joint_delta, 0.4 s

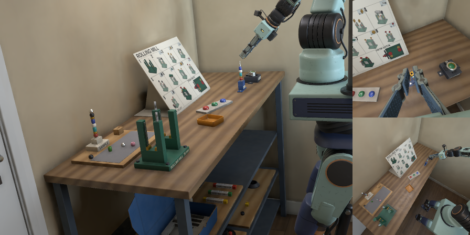R joints 102 45 47 102 23 22 97, 418 -490 173, 71 -10 -70, -14 -99 0, 12. Torso joints 429. Base. Camera -129 1299 516, 44 -84 -31, -90 -43 -12

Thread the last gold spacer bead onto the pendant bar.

R474505490490502492509496
